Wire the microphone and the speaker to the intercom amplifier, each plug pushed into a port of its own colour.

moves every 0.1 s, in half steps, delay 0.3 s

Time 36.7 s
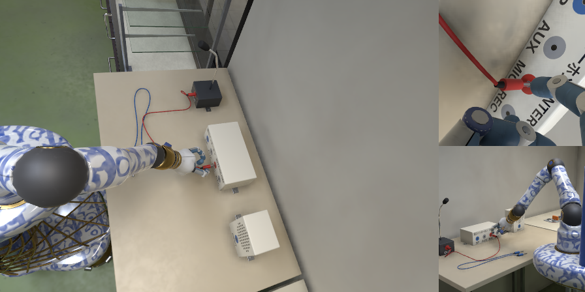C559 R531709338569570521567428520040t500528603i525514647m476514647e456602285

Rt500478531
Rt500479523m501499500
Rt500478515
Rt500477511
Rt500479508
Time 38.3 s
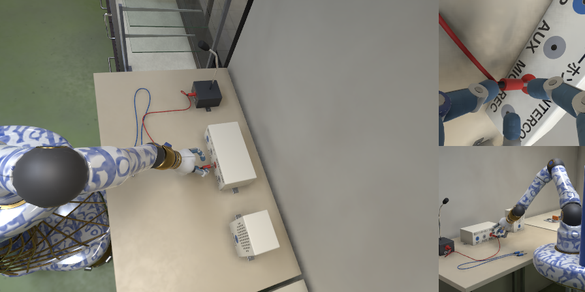C559 R531709338569570521567428520032t500477647i522512647m478512647e456602285

R512506505
R514502504
R514500504
R514498504
R515498503t500505499
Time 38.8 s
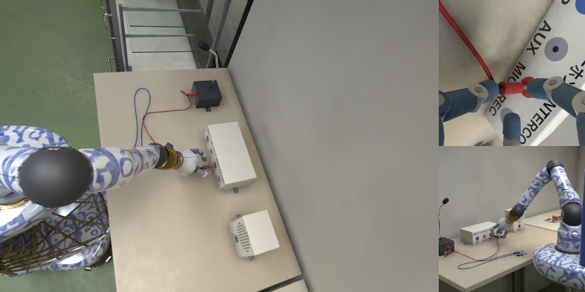C559 R533710338568570521567428520033t500476647i522512647m478512647e458604286

R515498503t500508498
R510500501t500512497
R505500501t500516495
R503502501t500519494
R502500499t500519493
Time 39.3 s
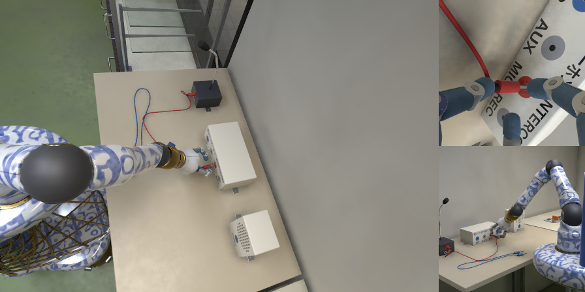C559 R534709339568570521567429520035t500473648i522512647m478512647e458603287

Rt500502499
R502498499t500495501
Rt500493502
hold
hold
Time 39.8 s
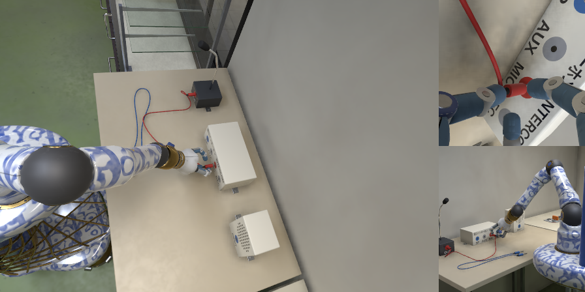C559 R534710339568570521567429520028t500483645i522512647m478512647e458604286

hold
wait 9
R503500501
R506500503
R512500505
R516500504t500499500
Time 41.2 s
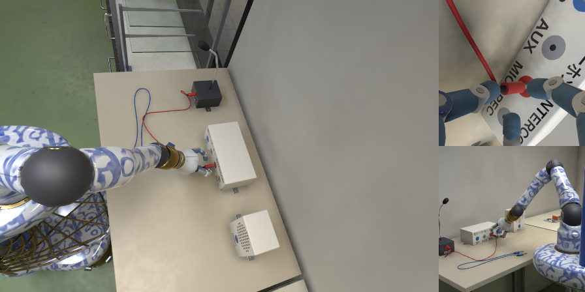C559 R534710339569570521567428520031t500479646i522512647m478512647e458604286

R522500506
R526500506t500503499
R530502508t500506499
R534504508t500511498
R534504508t500517497
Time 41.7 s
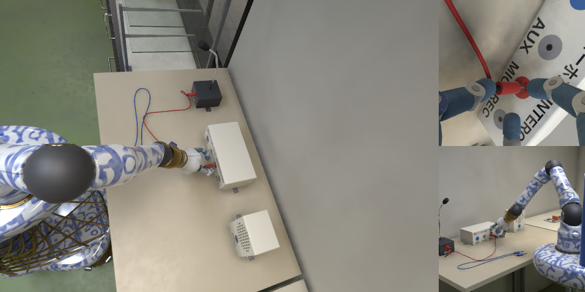C559 R536709340568570521567429520035t500473647i522512647m478512647e458604288

R534506508t500521496
R534506508
Rt500523495
Rt500525493
R537506509t500527491
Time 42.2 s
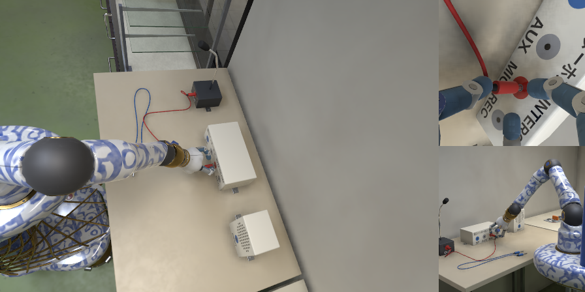C559 R537709340566572521569431521036t500471648i522512647m478512647e458603290

R537506509t500529489
R534504508t500530487
R522506506t500528485
R504496500t500522487
R496498498t500518489e499506482
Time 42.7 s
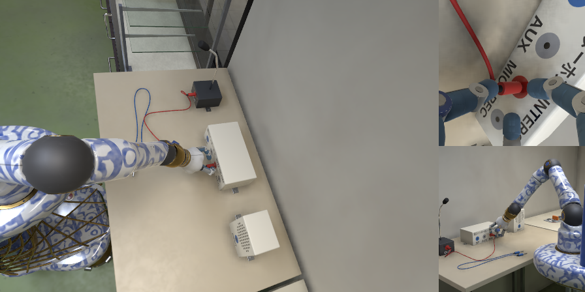C559 R538710340566572521569431521030t500481646i522512647m478512647e459604290

R487496494t500511494e494498485
R482494492t500501500
R480498493t500487507
R485500495t500484507
Rt500489504
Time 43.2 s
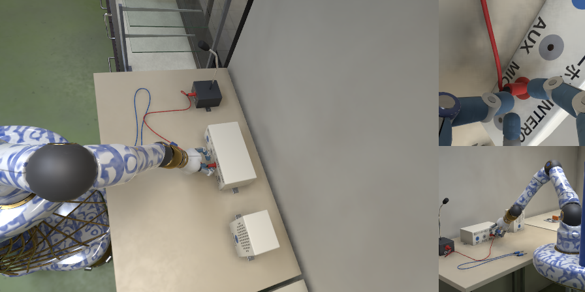C559 R535710339568570521567428520021t500494639i522512647m478512647e458604287

R497498499
Rt500498501
hold
hold
R503500501
R506500503
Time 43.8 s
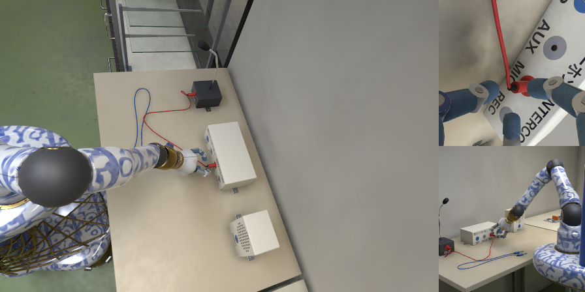C559 R533710338569570521567428520032t500477647i522512647m478512647e457603285

R512500505
R515502505
R516502504
R519500505
R520498507
R522498506
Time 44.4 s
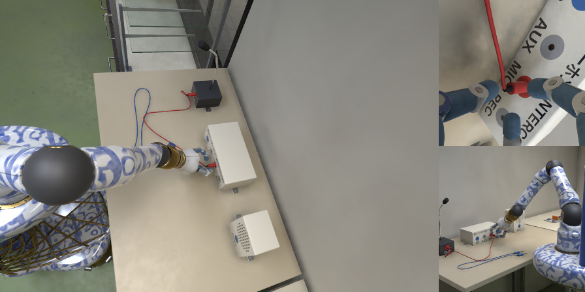C559 R535710339569570521567428520032t500477647i522512647m478512647e458604287

R522500506
R525500507t500505499
R526502506t500509498
R526504506t500514497
Rt500519496
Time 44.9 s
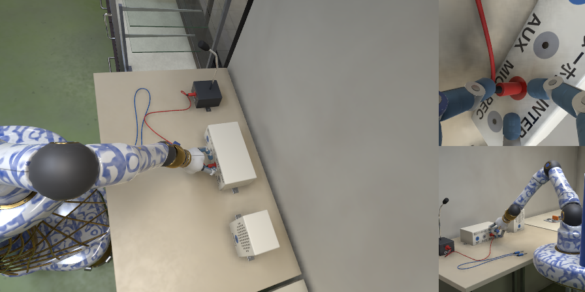C559 R539709340568570521567429520035t500473647i522512647m478512647e459605289

Rt500522495
Rt500523495
Rt500524493
R527502507t500526491
R526502506t500527488
